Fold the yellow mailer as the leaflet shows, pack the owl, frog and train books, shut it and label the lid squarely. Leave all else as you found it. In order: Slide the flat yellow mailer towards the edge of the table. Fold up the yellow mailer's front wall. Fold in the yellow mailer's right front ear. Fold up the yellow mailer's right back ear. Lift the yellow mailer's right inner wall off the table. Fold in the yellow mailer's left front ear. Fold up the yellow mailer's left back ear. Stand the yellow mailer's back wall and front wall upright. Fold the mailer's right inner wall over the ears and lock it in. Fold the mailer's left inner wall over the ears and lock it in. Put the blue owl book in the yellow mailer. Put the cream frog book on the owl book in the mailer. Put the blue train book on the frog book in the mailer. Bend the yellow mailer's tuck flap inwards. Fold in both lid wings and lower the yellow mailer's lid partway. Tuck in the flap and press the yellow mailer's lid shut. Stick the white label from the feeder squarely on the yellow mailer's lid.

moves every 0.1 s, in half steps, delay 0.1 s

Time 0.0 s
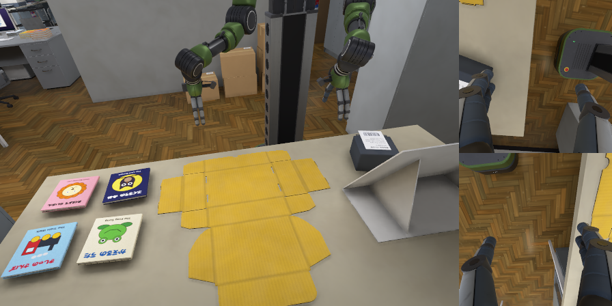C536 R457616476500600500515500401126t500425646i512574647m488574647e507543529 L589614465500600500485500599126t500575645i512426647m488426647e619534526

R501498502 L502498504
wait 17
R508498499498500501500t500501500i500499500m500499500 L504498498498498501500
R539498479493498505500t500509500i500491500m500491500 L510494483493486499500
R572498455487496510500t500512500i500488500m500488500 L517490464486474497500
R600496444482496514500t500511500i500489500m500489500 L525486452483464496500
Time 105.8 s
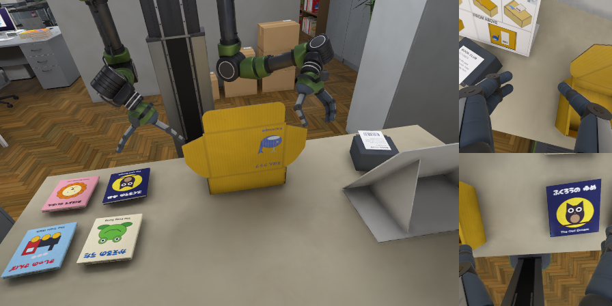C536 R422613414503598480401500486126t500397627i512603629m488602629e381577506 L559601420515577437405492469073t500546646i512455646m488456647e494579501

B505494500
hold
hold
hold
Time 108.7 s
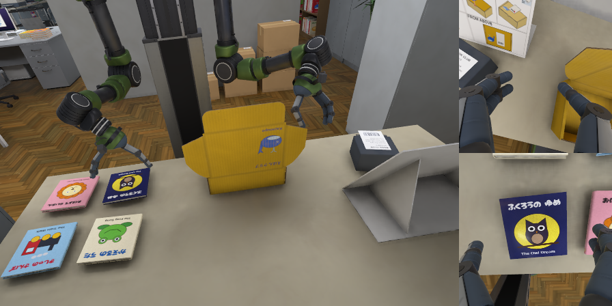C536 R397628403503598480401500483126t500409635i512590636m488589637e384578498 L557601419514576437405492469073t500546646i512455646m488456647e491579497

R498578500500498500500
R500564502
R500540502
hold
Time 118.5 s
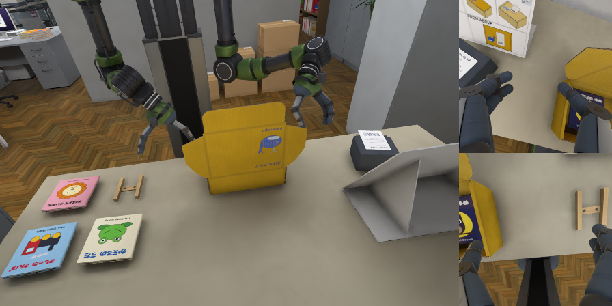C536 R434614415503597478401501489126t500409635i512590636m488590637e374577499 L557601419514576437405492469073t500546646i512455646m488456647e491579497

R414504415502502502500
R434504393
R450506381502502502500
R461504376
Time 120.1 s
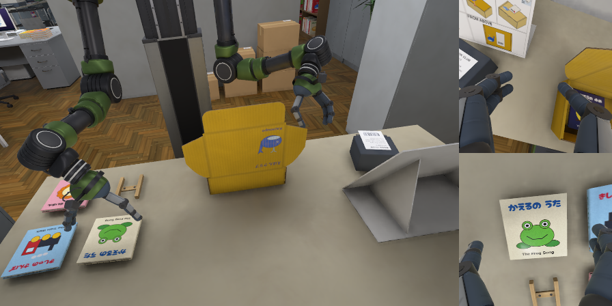C536 R404626351502598479400500493126t500409635i512590636m488590637e384572448 L557601419514576437405492469073t500546646i512455646m488456647e491579497

hold
hold
hold
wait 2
R500532504
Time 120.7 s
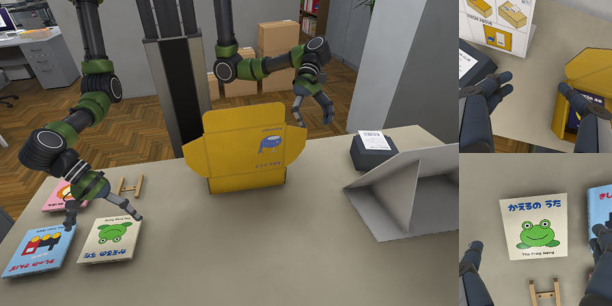C536 R404627351501598479400500493126t500409635i512590636m488590637e384572448 L557601419514576437405492469073t500546646i512455646m488456647e491579497

R499562506
R497576506
R498564502
R498538502
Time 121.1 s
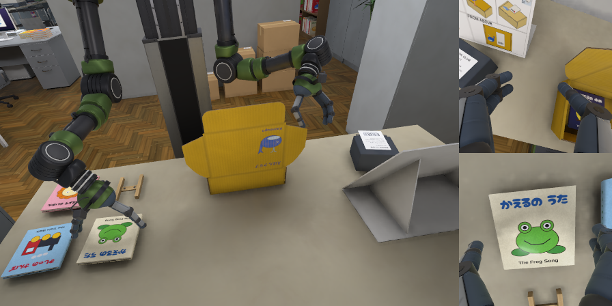C536 R404638351501598480400500493126t500409635i512590636m488590637e384572447 L557601419514576437405492469073t500546646i512455646m488456647e491579497

R500516502
hold
hold
hold
Rt500507506i500492506m500490507
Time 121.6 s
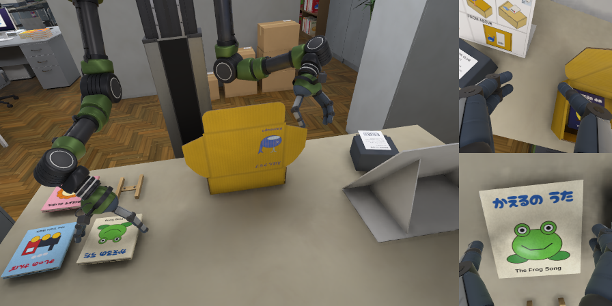C536 R404640351501598479400500493126t500409635i512590636m488590637e384571447 L557601419514576437405492469073t500546646i512455646m488456647e491579497

Rt500511508i500489508m500486509
Rt500512508i500489508m500486509
Rt500514506i500487506m500486505
Rt500512504i500486504m500486503
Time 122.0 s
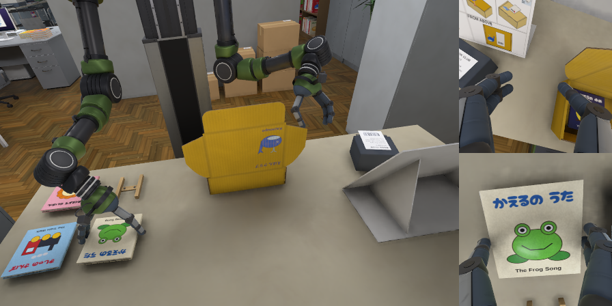C536 R404640351501598479400500493126t500420643i512578644m488577645e384571447 L557601419514576437405492469073t500546646i512455646m488456647e491579497

Rt500501500i500487502m500499500
Rt500503502i500499501m500498502
Rt500512505i500496502m500494503
Rt500520508i500492504m500488505
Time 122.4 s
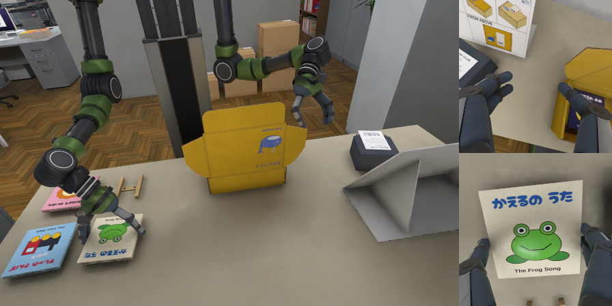C536 R404640351502598479400500493126t500420642i512576645m488577645e384571447 L557601419514576437405492469073t500546646i512455646m488456647e491579497

Rt500519507i500488505m500486505
Rt500519506i500486505m500484505
Rt500518506
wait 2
R500456502
R500414504
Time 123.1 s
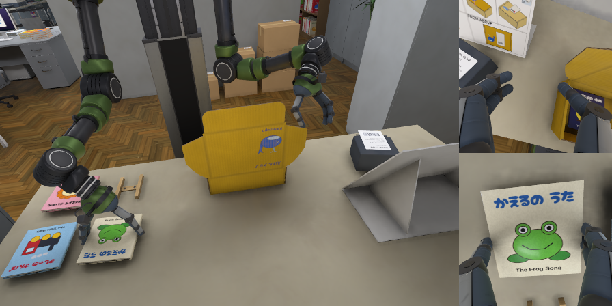C536 R404640352502598479400500493126t500422643i512576645m488576645e384572447 L557601419514576437405492469073t500546646i512455646m488456647e491579497

R506388521
R511396546
R519424577
R524452600500498500500
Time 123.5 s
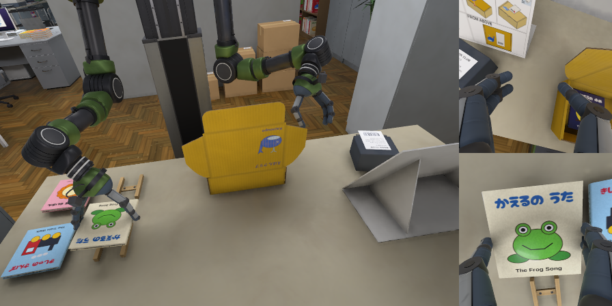C536 R405624355502598479400500493126t500422643i512576645m488576645e384573452 L557601418514576437405492469073t500546646i512455646m488456647e491579497

R528476614
R530486619
R532490621502498500500
R532490621
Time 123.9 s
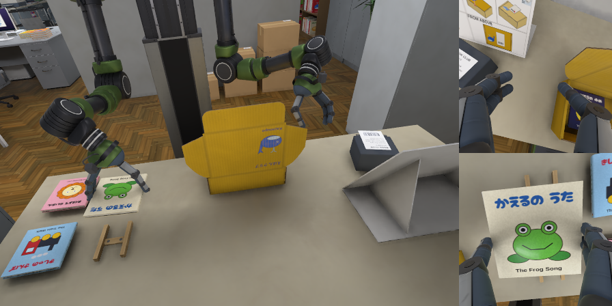C536 R411617376501598479400500492126t500422643i512576645m488576645e384578474 L557601419514576437405492469073t500546646i512455646m488456647e491579497

R532490619
R532490619500498498500
R540490616
R551490609
